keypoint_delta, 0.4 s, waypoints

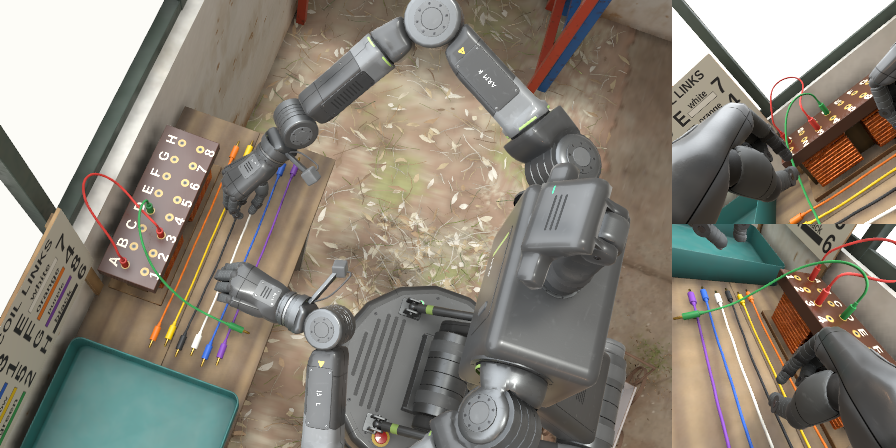R -29 1414 533, -1 97 -25, -89 -12 -45, 3, tips 15 33 124, 16 59 125, 6 44 74, -10 40 66, -21 39 59. L -50 1326 372, -52 81 26, 72 58 -37, 0, tips 15 -36 124, 16 -58 125, 7 -44 75, -10 -40 66, -21 -39 60. Base. Camera 1509, 10 94 34, 99 -10 0

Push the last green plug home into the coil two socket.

R457507408534494499530497488t500499500i500502501m500499501r500500500l500501500 L507526468512501518507503507t500496500i500506500r500500500l500500501 B500500500
